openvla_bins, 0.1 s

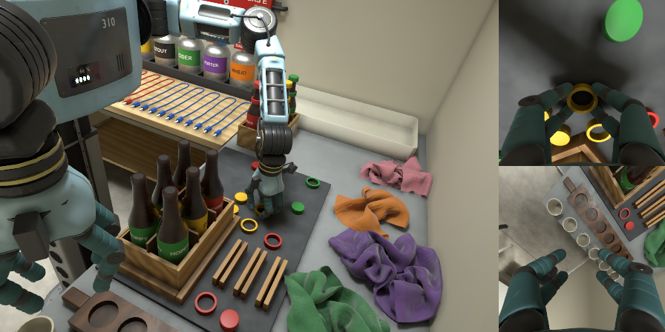R -188 114 317, -11 80 59, 90 -17 40, 43, tips 19 -29 131, 19 30 131, -19 30 131, -19 -29 131. L 36 117 839, -11 80 59, 55 54 -64, 24, tips 19 21 130, 19 -20 131, -19 -19 131, -19 20 131. Base. Camera 608, 11 -80 -59

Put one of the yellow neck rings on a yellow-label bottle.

128 128 128 128 128 128 98 128 128 128 128 128 128 128 128 128 128 128 128 130 117 120 128 129 129 22 128 128 128 128 128 128 128 128 128 128 128 128 128 128 128
